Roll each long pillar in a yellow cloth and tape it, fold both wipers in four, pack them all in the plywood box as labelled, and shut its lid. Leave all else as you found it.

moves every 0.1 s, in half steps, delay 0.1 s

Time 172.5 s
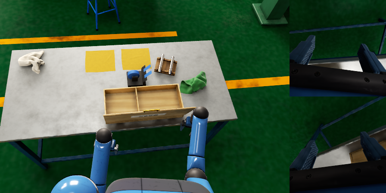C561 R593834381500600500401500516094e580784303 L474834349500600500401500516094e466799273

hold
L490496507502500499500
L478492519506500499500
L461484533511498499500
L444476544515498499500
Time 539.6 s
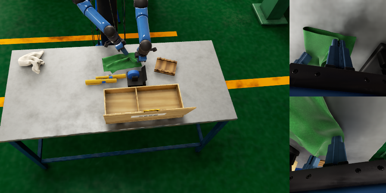C561 R496859536550586489483521596000e412792599 L518856519489598518517520404003e516785587

L505516497477502487500
L505516497480500488500
L504516495485500490500
L503514496489500492500
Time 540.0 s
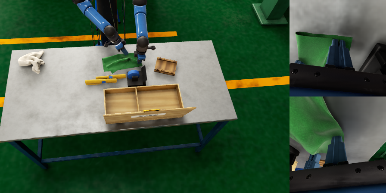C561 R496859536550586489483521596000e412792599 L519859518498600504517505402003e515788594

L502514499493500495500
L502512499496500497500
hold
hold
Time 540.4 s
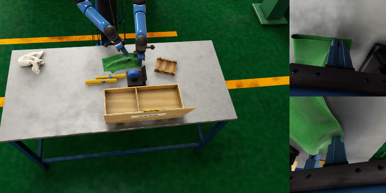C561 R496859537550586489483522596000e412792599 L519860518500600500517500402003e514789596

hold
L499508498500500500506
L501510497500500500510
L502508495
L502506495502500499513
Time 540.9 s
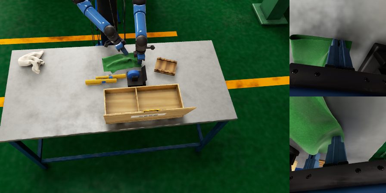C561 R496859537550586489483521596000e412792599 L519860518500600500517500401012e514788596

L502504495
L501504493500500500506
L501504493
L501504493500500500505
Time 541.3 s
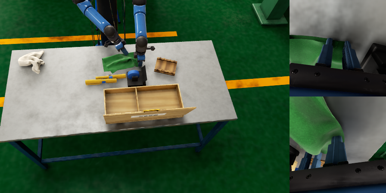C561 R496859537550586489483521596000e412792599 L519861516500600500517500401025e515788594

L502504492
L502504495
hold
L501502497
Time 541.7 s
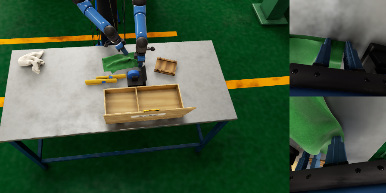C561 R496859537550586489483521596000e412792599 L520860515500600500517500401030e515788593

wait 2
R498506501
R498504501 L502500499
R498500501 L502496499
R498496501 L500492500
R499490498 L500488500
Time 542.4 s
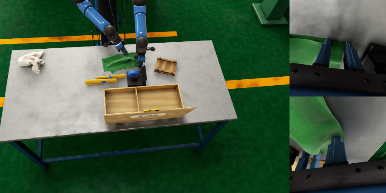C561 R495859537549586490483521596000e412792599 L520860515500600500517500401030e515788594

R498484496 L500486500
R496480497501500502500 L501486502
R494480497502500504511 L501486502
R481474490504502507500 L502482504499500503500
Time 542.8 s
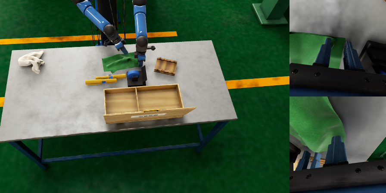C561 R495856536549587490483520596000e412792599 L520857515500600500517500401030e515788594

R462470484504502512519 L503480505500500504500
R444466476505502513500 L505478509501500506500
R430464472506502515528 L504476512499500507500
R424464468506502515500 L504474512498500505500
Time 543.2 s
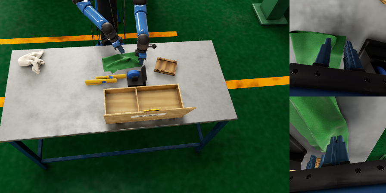C561 R485849532541591493483516597017e411792599 L521852516496600500517501401030e515789596

R423464467506502515514 L505474513500500504507
R427470467507502517500 L505474513500500504500
R434474467507500517509 L504472512498500505516
R436476466506500515500 L506472511498500505500
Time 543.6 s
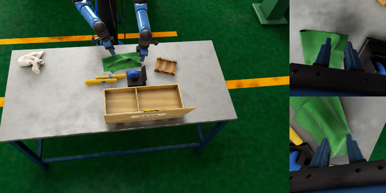C561 R469841525530595496483509598045e412792595 L522846519493600499517500401030e516789599

R438478465506500515509 L507472512500500504521
R438480465507500517500 L505470513501500506500
R440482464506502515504 L503468514499500507505
R450488470503502514500 L504474512
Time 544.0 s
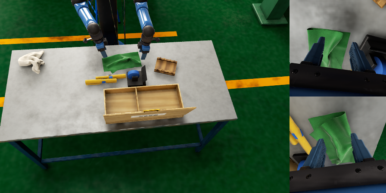C561 R455837517519598501482503598060e413791589 L523840522488599498517501401060e516790602

R464492479503500510500 L502482508
R481496490 L500490504501500502500
hold
R500500500
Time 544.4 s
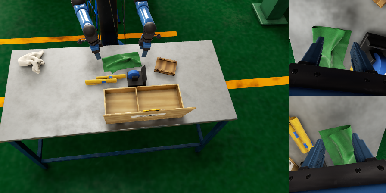C561 R449835513514599503483500599060e413790586 L523836523486599498517500401060e517790602

hold
R502500499499500503493 L499502498500500500492
R510510485 L498512488499500498500
R521524471499498503478 L495524478500498496477
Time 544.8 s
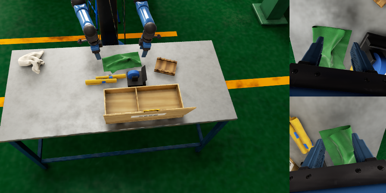C561 R449836512513599502483500599060e414790584 L523838522487599498517500401060e517790601

R533536455498496505500 L493536465502496495500
R539544447499496507476 L491544457501496493462
R534544454498496508500 L492544461502496492500
R525540466498494508495 L495540469502496492483
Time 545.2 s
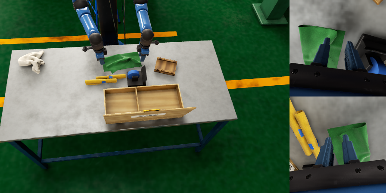C561 R457845502508600502480499598022e420786574 L521847514492600500520501402022e516788594

R513534482498496508500 L498536480501496493500
R504530495 L500532491499498494500
R501528502497500504500 L500530496499498494500
R499526503498500505500 L500528496499500494500
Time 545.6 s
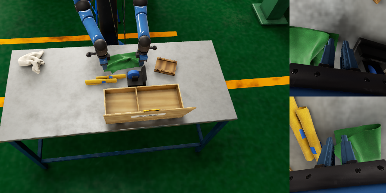C561 R459853500503600501478500598019e423784571 L521854511497600500522501403017e516786590

R500522500498500505500 L501524497500500496500
R501518497497500504500 L502520499500500496500
R499514498 L500514500501500497500
R498510501 L499510503
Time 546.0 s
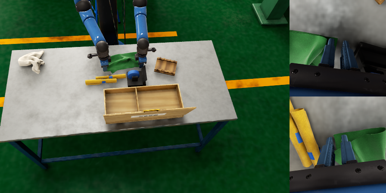C561 R459857499500600500478500598019e424784570 L521859511500600501522501402017e515786589

R499508503 L499506503
R501506502 L499504503
R500506500 L500502504
R500506500 L500502504
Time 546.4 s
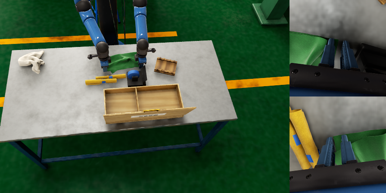C561 R459859499500600500478500598019e424784570 L521860511500600501522500402017e515786589

R500506500 L498502505
R500504500 L498500505
R500504500 L498500505
L498500505
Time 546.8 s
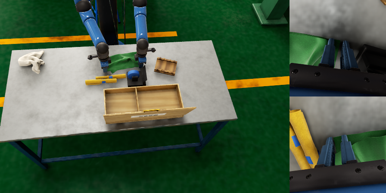C561 R459860499500600500478500598019e424784569 L521860512500600501522501402017e515786590

R501502502 L498498505
L498498505
hold
R498500501
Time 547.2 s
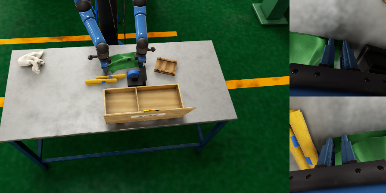C561 R459860500500600500478500598019e424784569 L521860513500600501522500402017e515787591

hold
hold
R500500500
hold
hold
L501498502
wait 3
R500502500 L500502500
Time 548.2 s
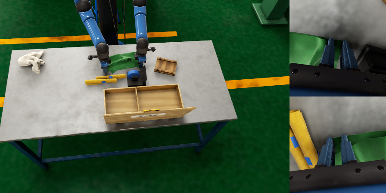C561 R459860500500600500478500598019e424784569 L521860513500600501522501402017e515787592

R500504500 L500506500
R500504500
hold
hold
hold
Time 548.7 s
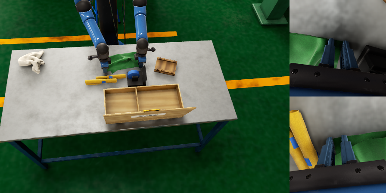C561 R459861500500600500478500598019e424784569 L521861513500600500522500402017e515787591

L498502501
R500502500
L500502500
R500502500501500502494 L500502500500500500495
L500504500
R500502500500500500500
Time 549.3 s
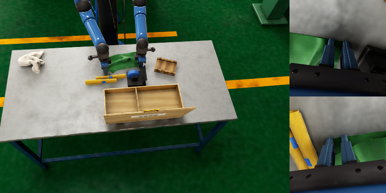C561 R459861500500600500478500598016e424783569 L521861513500600500522500402017e515787591

hold
R500504500
hold
R500504500500500500496 L500502500500500500496
hold
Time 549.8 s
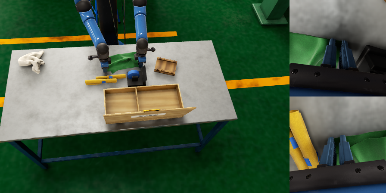C561 R459861500500600500478500598008e424783569 L521861513500600500522500402008e515787591

R500506500500500500497 L500504500500500500497
hold
R500504500500500500507 L500504500500500500507
hold
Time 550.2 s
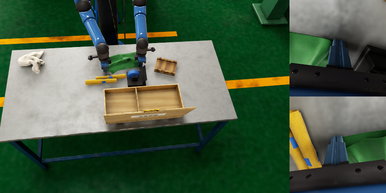C561 R459861500500600500478500598000e424783569 L521861513500600500522500402000e515787591

R500506500
hold
hold
hold
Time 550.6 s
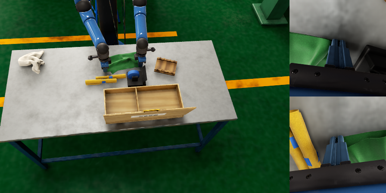C561 R459861500500600500478500598004e424783569 L521861513500600500522500402004e515787591

R498504501500500500495 L501504502502500499495
hold
R500506500
hold
hold
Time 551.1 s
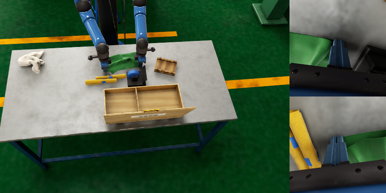C561 R459861499500600500478500598000e424783569 L521861513501600500522500402000e515787591

R498504501
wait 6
R500500500501500502500 L500498500
R500496500503500501521 L500494500499500503521
L502494499
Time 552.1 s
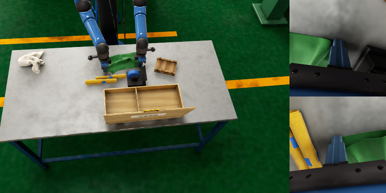C561 R459861500500600500478500598000e424783569 L520861513500600500522500402000e515787592

R500496500 L500496500500500500500
hold
hold
R500500500
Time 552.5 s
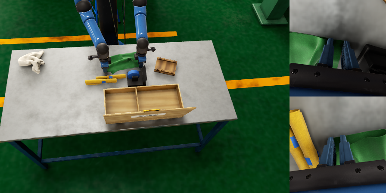C561 R459860499500600501478499598021e424783569 L521860513500600500522500402021e515787592

hold
R499500503 L501500502
R498500505 L501500506
R499500507 L498500508
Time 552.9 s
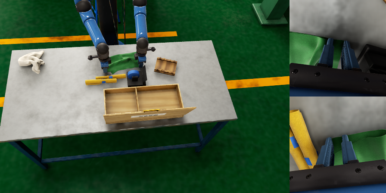C561 R459861500500600501478499598021e424784569 L521860514500600500522500402021e515787592

R499500510 L498500508
hold
hold
hold
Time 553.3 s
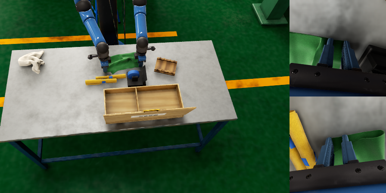C561 R458861501500600501478499598021e424784570 L520860515500600500522500402021e515788593

hold
hold
R500502500 L500502500
R500504500 L500504500
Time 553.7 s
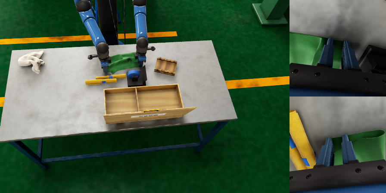C561 R459861501500600501478499598021e424784570 L520860515500600500522500402021e515788593

L500504500
hold
L500500500
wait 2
R498504501 L500502500
hold
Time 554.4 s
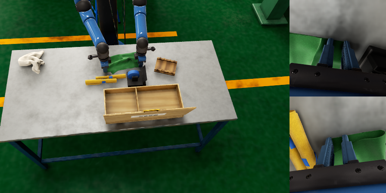C561 R458861501500600501478499598021e424784570 L520861515500600500522500402021e515787593

L500504500
R500504500499500503495 L500504500500500500495
hold
R500506500500500500494 L500504500500500500495
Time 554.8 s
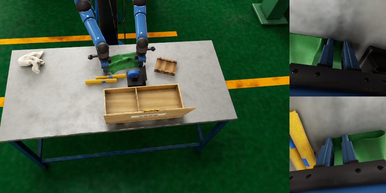C561 R458861501499600500478499598021e424784570 L520861515500600500522500402021e515787593

hold
R500504500500500500491
hold
R500504500500500500511
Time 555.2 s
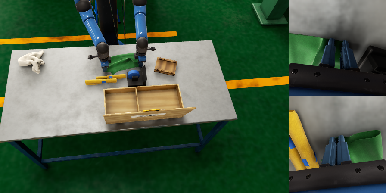C561 R459861501500600501478499598006e424784570 L520861515500600500522500402016e515788593

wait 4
R498506501
hold
hold
hold
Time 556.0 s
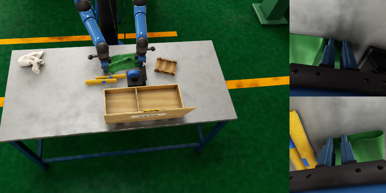C561 R459861501500600501478499598017e424784570 L520861515500600500522500402016e515788593

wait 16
R500508500
hold
R498506501
L500506500
hold
L500504500
hold
hold
hold
hold
hold
hold
hold
hold
hold
hold
hold
hold
hold
R498506501501500502494 L500504500500500500495
hold
hold
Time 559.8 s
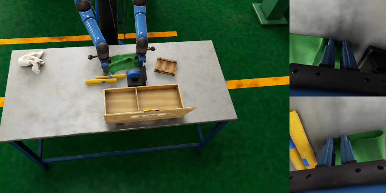C561 R459861501500600501478499598017e424784570 L520861515500600500522500402016e515788593

hold
hold
hold
R500506500498500501497 L500504500502500499497
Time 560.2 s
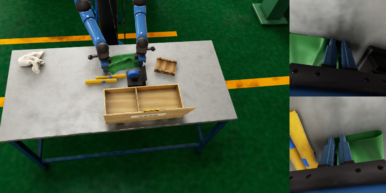C561 R459861501500600501478499598011e424784570 L520861515500600500522500402012e515788593

hold
R500506500500500500497 L500504500500500500497
hold
R500504500500500500507 L500504500501500502507
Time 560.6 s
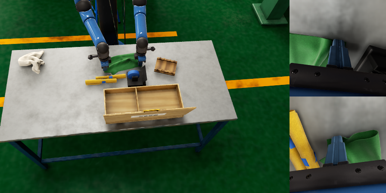C561 R459861501500600501478499598000e424784570 L520861515500600500522500402000e515788593

hold
hold
hold
hold
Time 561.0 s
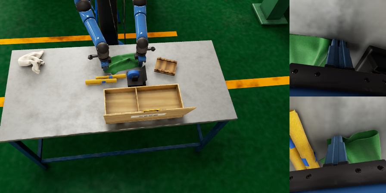C561 R459861501500600501478499597004e424784570 L520861515499600500522500402004e515787593

L500506500
R498506501500500500495 L500506500500500500495
L501504502
hold
R500506500501500502500
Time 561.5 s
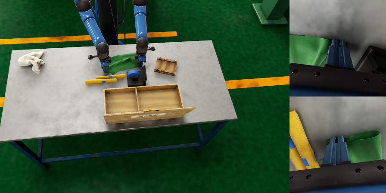C561 R459861501500600500478500598004e424784570 L520861515499600500522500402000e515788593

L500506500
R500504500
hold
R500506500 L500504500
hold
hold
L500506500
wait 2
R499500498 L498498501502500499500
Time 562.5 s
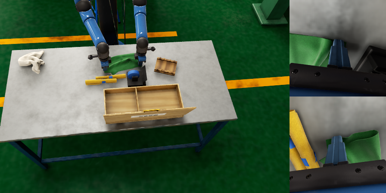C561 R459861501500600501478499597000e424784570 L520861515500600500522500402000e515787593

R499492498498500501520 L498490501502500499515
R500484500 L501482497
R500480500499500498540 L501480497500500500530
R498480501 L500480500
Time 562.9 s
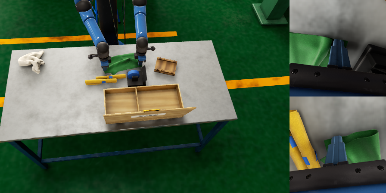C561 R459859501500600500478500597000e423785571 L520859515500600501522501402000e515788593

R499482503 L500482500
R500488500 L500488500
hold
hold
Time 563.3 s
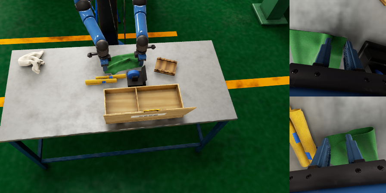C561 R458856501500600500478500597040e423785572 L520855514500600500522500402030e515788593

hold
hold
hold
R498502501 L500502500500500500497
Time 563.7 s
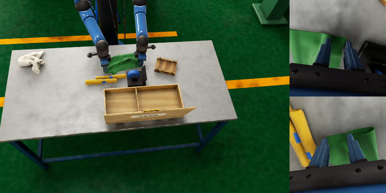C561 R458856501500600500478500597040e423785572 L520855514500600501522501402030e515788593

R496506500 L502506499
R492508498 L502508499
R492510498500500500503 L504510498
R494512497 L502510499502500499493
